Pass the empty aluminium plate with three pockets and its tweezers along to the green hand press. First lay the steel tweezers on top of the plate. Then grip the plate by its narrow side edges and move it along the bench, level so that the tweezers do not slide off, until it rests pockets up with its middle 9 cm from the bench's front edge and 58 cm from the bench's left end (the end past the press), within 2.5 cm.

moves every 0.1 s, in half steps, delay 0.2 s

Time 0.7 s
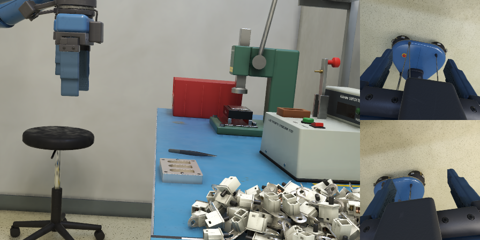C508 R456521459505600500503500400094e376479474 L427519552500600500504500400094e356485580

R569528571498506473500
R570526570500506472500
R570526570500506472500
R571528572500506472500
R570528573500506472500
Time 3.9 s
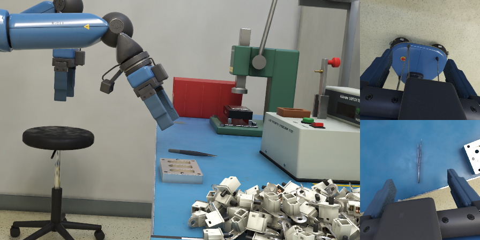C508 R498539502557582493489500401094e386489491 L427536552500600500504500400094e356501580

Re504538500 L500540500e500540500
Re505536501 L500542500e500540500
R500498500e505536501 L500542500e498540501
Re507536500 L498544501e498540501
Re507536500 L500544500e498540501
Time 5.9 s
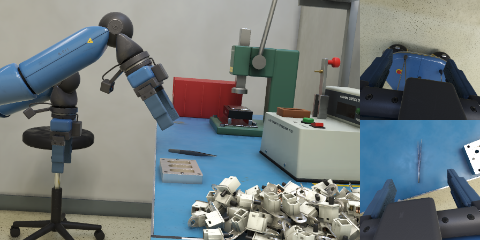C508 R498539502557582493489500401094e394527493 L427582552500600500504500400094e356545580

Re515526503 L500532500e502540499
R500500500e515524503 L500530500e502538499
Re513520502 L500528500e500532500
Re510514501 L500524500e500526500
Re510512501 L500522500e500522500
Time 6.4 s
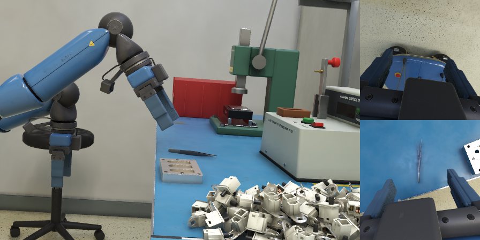C508 R498539502557582493489500401094e398534494 L427592552500600500504500400094e356556580

Re508512502 L498522501e500522500
Re507510500 L498518501e500518500
Re505508501 L500514500e500514500
L500512500e500512500
L500510500e500510500
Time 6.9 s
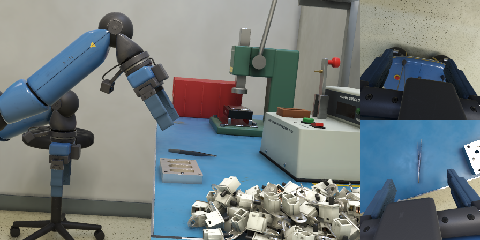C508 R498538502557582493489500401094e401538494 L427597552500600500504500400094e356563580

L500508500e500508500
hold
hold
hold
R503504501500500500495
R507508500500502500483
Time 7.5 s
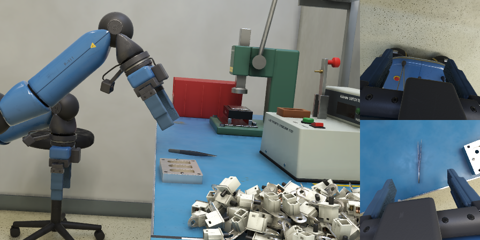C508 R498538502557582493489500401094e402539494 L427599552500600500504500400094e356565580

R513512499501506497500
R518516499500510496472
R522520499499512494500
R527522498498512492481
R528524500499512494500
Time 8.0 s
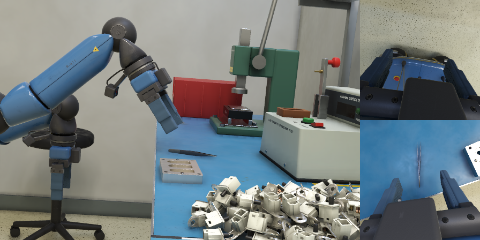C508 R501541502558581491484500401063e402539495 L428599552500600500504500400094e356565580

R527524498499512494490
R524522498499510494500
R520522498500508496500
R514520497
R510518497
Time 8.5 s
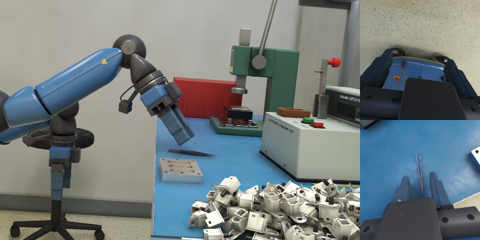C508 R508548502561577483474500404035e402538497 L427599552500600500504500400094e356565580

R506512499
R503506501
R500502500
hold
R500500500500500500465
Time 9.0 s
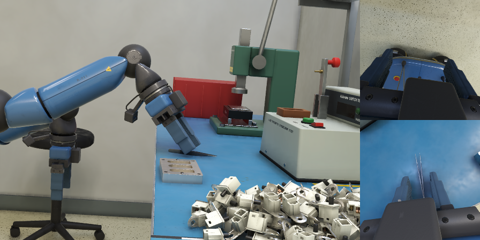C508 R511552501562577482472500404035e403538496 L427599552500600500504500400094e356565580

hold
hold
hold
hold
hold
hold
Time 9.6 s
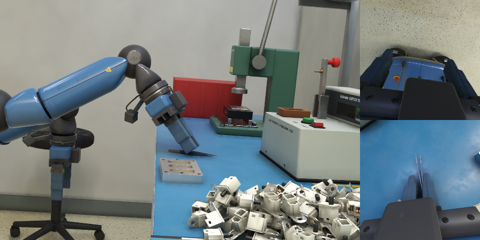C508 R511552501562577482472500404013e403538496 L427599552500600500504500400094e356565580

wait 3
R500492496500504500500
R499484489500508500500
R496476484500514500500
R495470475500522500500
R494468469500528500500
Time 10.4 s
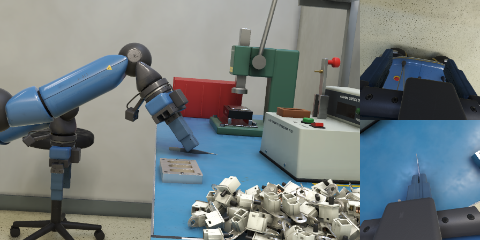C508 R511551501561577481470500405001e403537497 L427599552500600500504500400094e356565580

R494474465498532501500
R493484463498534501500
R492490461500534500500
R492496461500536500500
R493494460499536498500
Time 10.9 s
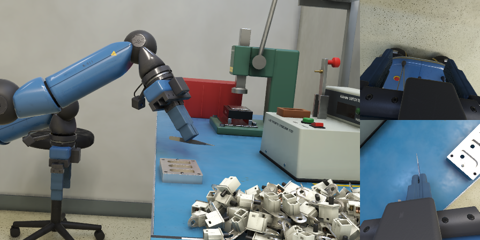C508 R509544493555577466448500415001e407532497 L427599552500600500504500400094e356565580

R492496461500536500500
R492496461500536500500
R492496461500534500500
R492494461500534500500
R490494462500536500500
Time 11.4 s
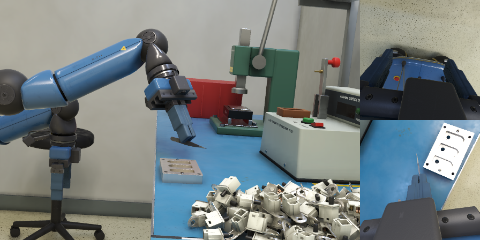C508 R507543481539577449420500440001e411527497 L427599552500600500504500400094e356565580

R491496464500536500500
R491496464500534500500
R491496464500534500500
R492496466500530500500
R493496472500526500500
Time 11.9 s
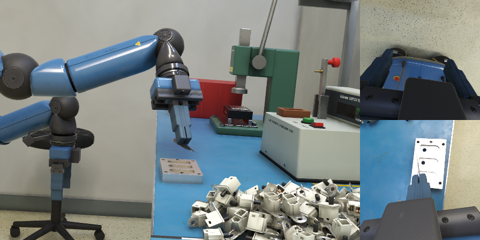C508 R504542470519577439405500470001e417517494 L427599552500600500504500400094e356565580

R494496481500518500500
R496496489500512500500
hold
hold
hold
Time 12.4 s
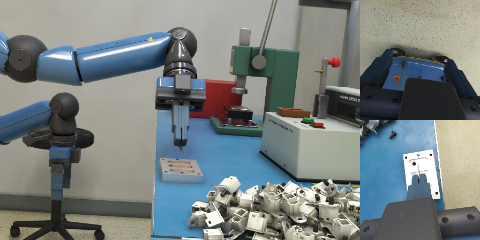C508 R503541463506577436400500491001e421508492 L427599552500600500504500400094e356565580

R501504495
R503510489
R502518483
R501522478
R502524480
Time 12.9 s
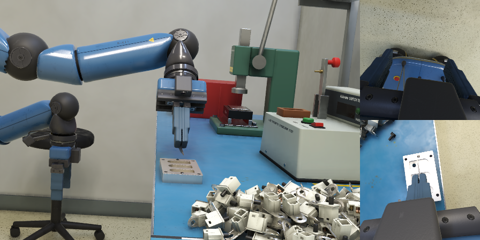C508 R503542462505577436400500492001e421508491 L427599552500600500504500400094e356565580

R503522485
R501514490
R500508496500500500540
R499502498500500500540
R500502500500500500540
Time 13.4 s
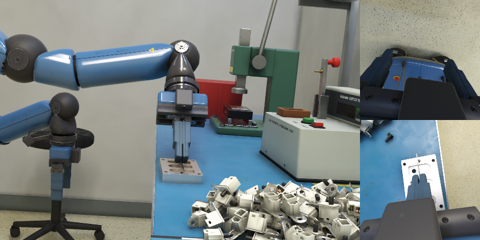C508 R504548458505577436400500492001e421509489 L428599552500600500504500400094e356565580

R500500500500500500540
R500498500500500500540
R500498500500500500540
R500498500500500500540
R500500500500500500527
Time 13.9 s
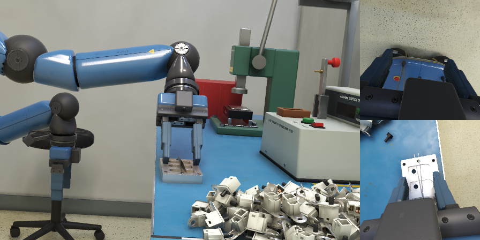C508 R504548457505577436400500492052e421509489 L428599552500600500504500400094e356565580

hold
hold
R498498501
hold
hold
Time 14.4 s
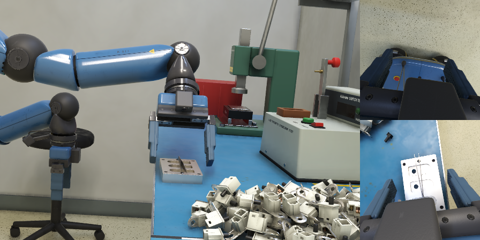C508 R504548457505577436400500492094e421508489 L427599552500600500504500400094e356565580

hold
R500506500
R499514503
R500518504
R500516504
R499508503
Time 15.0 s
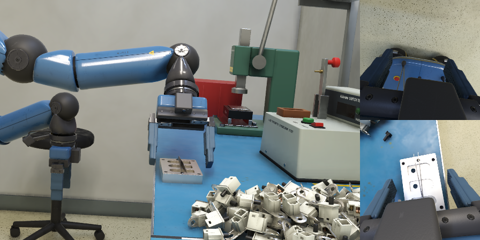C508 R504550458505577436400500492094e421509489 L427599552500600500504500400094e356565580

hold
hold
R500500500500500500461
hold
hold
R499498498
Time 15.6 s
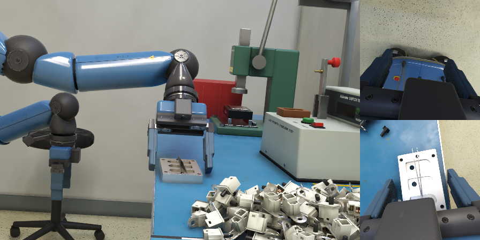C508 R504552458505577436400500492094e421509489 L427599552500600500504500400094e356565580

hold
hold
R500496500
R500488500
R500476500
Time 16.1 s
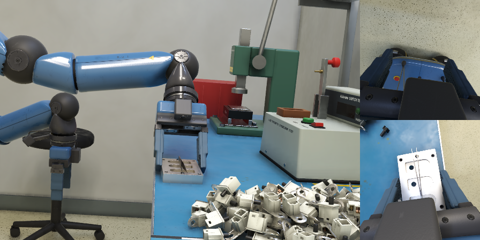C508 R504552458505577436400500492069e421509489 L428599552500600500504500400094e356565580

R498470501
R498472501
R498482501
hold
hold
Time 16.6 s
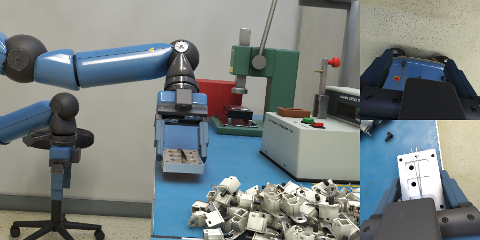C508 R504547458505577436400500492069e421509489 L428599552500600500504500400094e356565580

hold
R501496511500496500500
R501496522500492500500
R503498542499486498500
R506498559499478498500
R506498575498472501500
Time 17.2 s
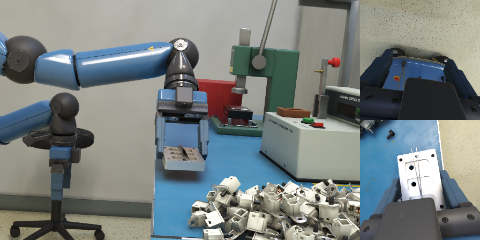C508 R504547460506577436401500490069e420510490 L428599552500600500504500400094e356565580

R507498584498470501500
R508498590500468500500
R509498592500466500500
R509498592500466500500
R508498590500466500500
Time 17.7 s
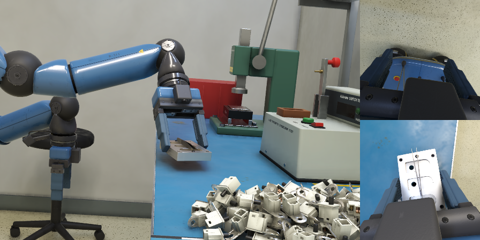C508 R506547481523576440407500463069e416518500 L428599552500600500504500400094e356565580

R506498591500466500500
R507496593500466500500
R507496593500466500500
R509498592502466499500
R509500592502468499500
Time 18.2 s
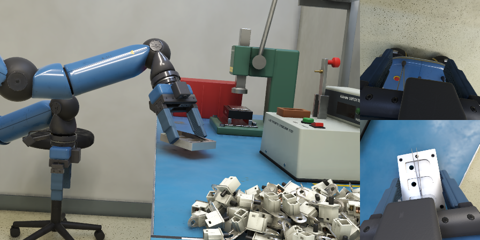C508 R508547506541577451424499435069e411521509 L428599552500600500504500400094e356565580

R506500591500468500500
R506500587500468500500
R506504582500470500500
R505508573499474498500
R503512561500478500500
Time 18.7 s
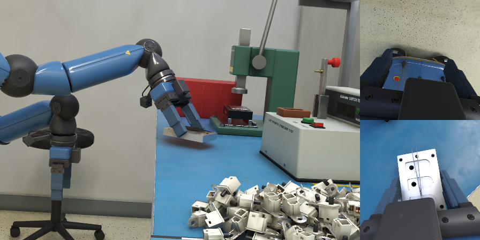C508 R510548529553577465445500416069e408520517 L428599552500600500504500400094e356565580

R503514545500482500500
R503512529502488499500
R500508516
R499504505
R499500503
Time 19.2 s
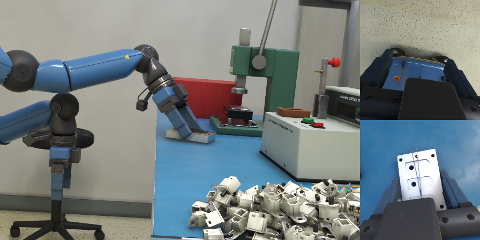C508 R512552546560577477465500406069e407518522 L428599552500600500504500400094e356565580

hold
hold
R500500500500498500513
hold
R499502498500500500500
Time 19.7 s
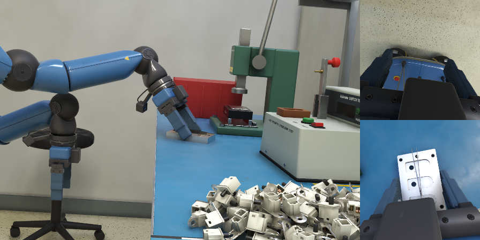C508 R512552547560577477465500406069e407517522 L428599552500600500504500400094e356565580

hold
hold
R498500501
hold
R500500500
R500498500500500500512
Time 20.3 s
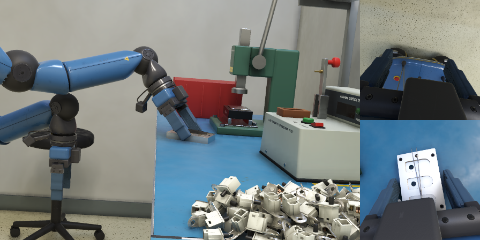C508 R512552547560577478466500406080e407518522 L427599552500600500504500400094e356565580

R497494499
R496486500
R489476504
R481464506
R468456512
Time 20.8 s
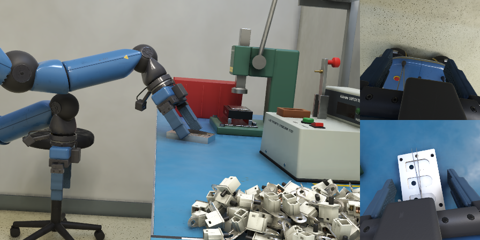C508 R511550547560577478466500406094e407518522 L428599552500600500504500400094e356565580

R458452515
R451448519
R446450519
R448456518
R456462516
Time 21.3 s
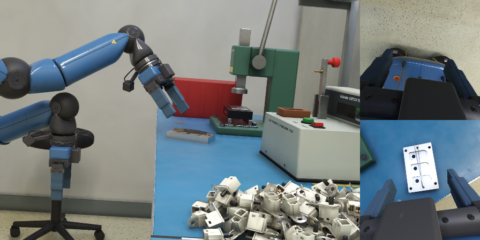C508 R501538551560577478466500406094e403522524 L427599552500600500504500400094e356565580

R469472511
R481482506
R490492503
hold
hold
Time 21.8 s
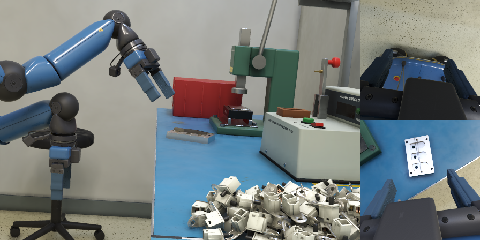C508 R491530555560577478466500406094e399524527 L427599552500600500504500400094e356565580

hold
hold
hold
hold
hold
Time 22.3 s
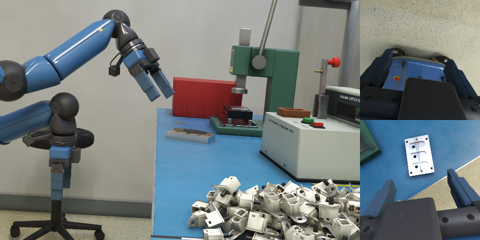C508 R491530555560577478466500406094e399524528 L427599552500600500504500400094e356565580

hold
hold
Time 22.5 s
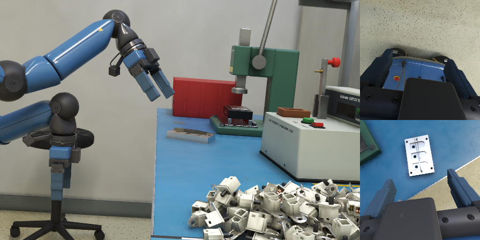C508 R491530555560577478466500406094e399524528 L427599552500600500504500400094e356565580

hold
hold
hold
hold
hold
hold
R500500500
done
